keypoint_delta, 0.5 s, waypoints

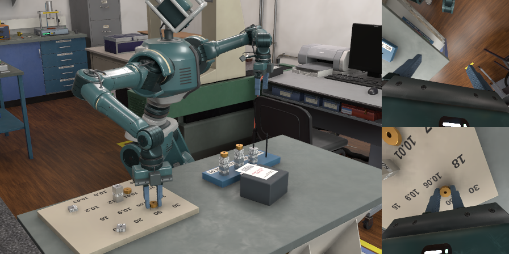R -122 646 1203, 0 100 0, 95 0 30, 25. L 296 469 1877, 0 100 0, 41 0 91, 110. Base. Camera 678, 0 32 95, 100 1 0

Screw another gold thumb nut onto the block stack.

R510470504505500504495500500 L500500500 B499499500
